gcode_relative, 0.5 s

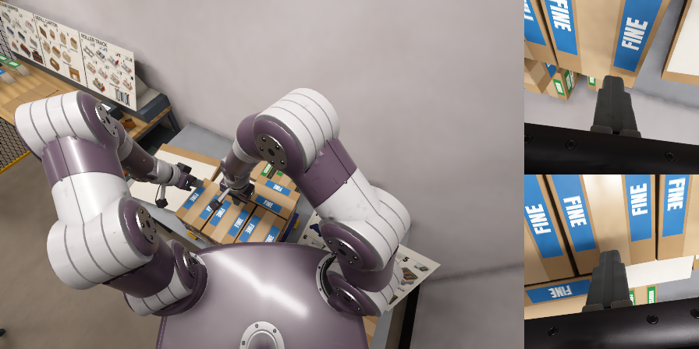R 317 83 336, 4 8 -100, 46 89 9, 0. L 386 228 329, 28 -38 -88, 53 82 -19, 0. Base. Head 0 58. Camera 10 2 995, 53 0 -85, 0 -100 0

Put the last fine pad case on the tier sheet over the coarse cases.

T1 G91 G1 X30.1 Y-114.3 Z-1.6 A1.0 B-0.2 C3.8 S0.0
T2 G91 G1 X24.2 Y-94.4 Z-1.1 A0.0 B7.0 C2.7 S0.0
